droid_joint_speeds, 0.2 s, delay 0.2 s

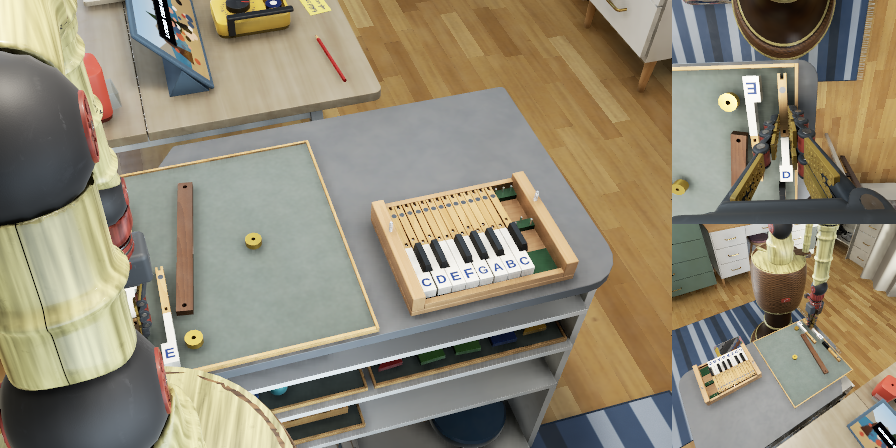R joints -17 18 50 106 0 6 -1, 391 109 760, -1 0 -100, -30 95 0, 12. Torso joints 252. Base. Camera -278 -196 1754, 66 1 -75, 2 -100 1

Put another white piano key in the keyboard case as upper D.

[0.21, -0.40, -0.23, 0.26, -0.04, 0.35, 0.22, 1.00, 0.000, 0.000, 0.000, 0.00]
